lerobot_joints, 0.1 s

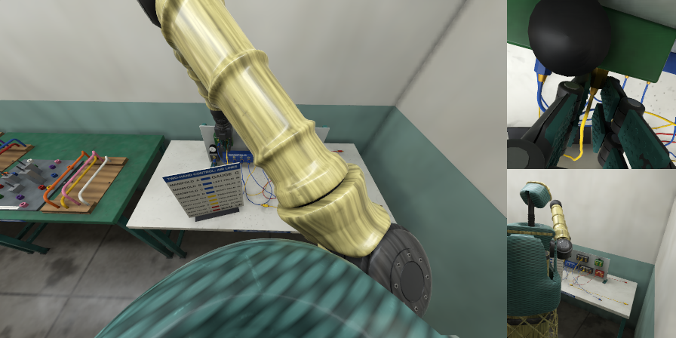R joints 127 -9 -18 100 36 -30 2, 773 -310 249, 6 -4 -100, -60 -80 0, 14. Torso joints 827. Base. Head -34 49. Camera 115 -43 872, 54 -36 -76, -56 -83 0
{"j1.pos": 127.1, "j2.pos": -9.1, "j3.pos": -17.6, "j4.pos": 100.0, "j5.pos": 35.9, "j6.pos": -30.4, "j7.pos": 2.1, "grip.pos": 12, "t1.pos": 827.2, "forward.pos": 0.0, "left.pos": 0.0, "turn_left.pos": 0.0, "pan.pos": -33.9, "tilt.pos": 49.4}

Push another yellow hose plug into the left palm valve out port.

{"j1.pos": 127.2, "j2.pos": -9.2, "j3.pos": -17.6, "j4.pos": 100.1, "j5.pos": 36.0, "j6.pos": -30.4, "j7.pos": 2.2, "grip.pos": 26, "t1.pos": 827.3, "forward.pos": -0.3, "left.pos": 0.0, "turn_left.pos": 0.0, "pan.pos": -33.8, "tilt.pos": 49.4}
